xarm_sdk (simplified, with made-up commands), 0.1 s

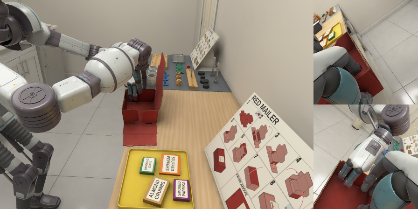R 735 30 994, 7 2 -100, 1 100 2, 30, tips 22 33 153, 30 83 155, 6 83 154. L 683 131 892, 1 -1 -100, 2 100 -1, 3, tips 21 -48 153, 30 -73 154, 5 -71 154. Base. Camera 847 -1011 1460, -3 88 -47, 100 4 3
right.set_servo_cartesian([734.7, 30.2, 993.6, 178.9, 4.0, 179.6])
right.set_gripper_position(215)
right.move_thumb(21.5, 32.7, 153.2)
right.move_index(29.9, 82.9, 154.6)
right.move_middle(6.0, 83.5, 154.4)
left.set_servo_cartesian([682.6, 130.9, 891.8, -179.4, 0.5, 178.7])
left.set_gripper_position(24)
left.move_thumb(21.5, -48.2, 152.9)
left.move_index(29.8, -72.9, 154.5)
left.move_middle(5.5, -70.8, 154.0)
base.move(0.0, 0.0, 0.0)

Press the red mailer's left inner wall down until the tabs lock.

right.set_servo_cartesian([714.9, -31.6, 993.3, 176.8, 8.0, 182.6])
right.set_gripper_position(214)
right.move_thumb(21.7, 32.8, 153.2)
right.move_index(29.9, 82.5, 154.3)
right.move_middle(6.1, 83.2, 154.3)
left.set_servo_cartesian([680.5, 131.4, 891.6, -179.8, 0.7, 178.2])
left.set_gripper_position(0)
left.move_thumb(24.3, -70.4, 144.4)
left.move_index(29.7, -57.7, 148.6)
left.move_middle(6.0, -63.5, 150.7)
base.move(-0.1, -0.2, 0.0)
